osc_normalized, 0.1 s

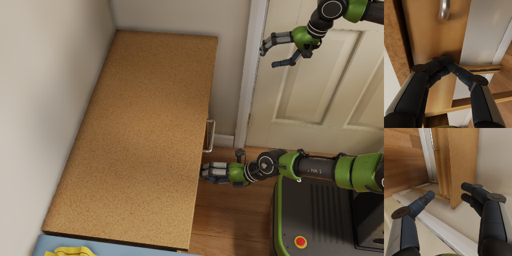R 361 -215 881, 78 10 -62, 62 0 79, 50, tips 0 -34 145, 12 33 147, -12 33 147. L 536 101 672, 98 -1 -21, -21 1 -98, 0, tips 0 7 145, 12 -1 145, -12 -1 145. Base. Camera 463 633 1697, 10 -56 -82, -99 -14 -3

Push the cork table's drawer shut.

[0.000, 0.000, 0.000, 0.000, 0.000, 0.000, 0.21, 0.000, 0.000, 0.000, 0.000, 0.000, 0.000, 0.000, 0.000, 0.000, 0.010, 0.000, 0.000, 0.000, 0.000, 0.000, 1.00, 0.000, 0.000, 0.000, 0.000, 0.000, 0.000, 0.000, 0.000, 0.000, 0.000, 0.000, 0.000]
